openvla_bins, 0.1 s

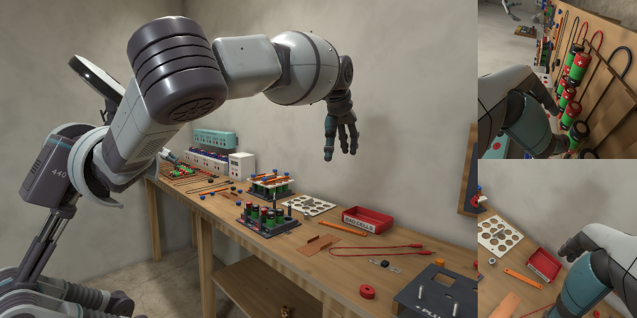R 308 -21 799, 3 98 21, 70 -17 70, 119, tips 21 -14 152, 30 130 154, 6 130 155. L -437 32 1837, 67 60 45, -56 1 83, 21, tips 22 -29 153, 22 -87 155, 9 -54 93. Base. Camera 464, -3 -98 -20

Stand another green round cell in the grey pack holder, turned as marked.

128 128 128 128 128 128 255 128 128 128 128 128 128 128 128 128 122 127 139 128 128 128 46 128 128 128 128 128 128 128 128 128 128 128 128
